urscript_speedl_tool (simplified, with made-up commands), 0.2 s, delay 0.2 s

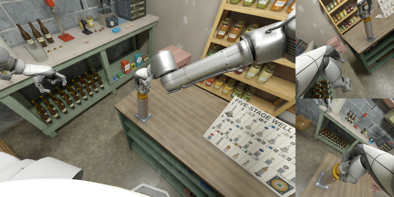R -28 461 449, 0 100 1, -68 -1 74, 34, tips 14 23 134, 26 73 135, 7 74 136, -11 44 71. L -463 456 455, 5 100 -6, -73 0 -69, 37, tips 13 -14 128, 16 -88 129, 7 -47 80, -11 -43 71. Base. Camera 708, 0 76 65, 100 0 0

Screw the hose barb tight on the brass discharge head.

right: speedl(in_tool([0.000, 0.003, 0.001, 0.00, -0.04, 2.06]), a=5)
right: rq_move(214)
right: set_thumb([0.001, 0.006, -0.003])
right: set_index([-0.001, -0.006, -0.001])
right: set_middle([0.000, 0.000, 0.000])
right: set_ring([0.000, 0.000, -0.009])
left: speedl(in_tool([-0.002, 0.002, 0.001, 0.00, 0.00, 0.00]), a=5)
left: rq_move(163)
left: set_thumb([0.000, 0.000, 0.000])
left: set_index([0.000, 0.000, 0.000])
left: set_middle([0.000, 0.000, 0.000])
left: set_ring([0.000, 0.000, 0.000])
set_base([0.000, 0.000, 0.00])
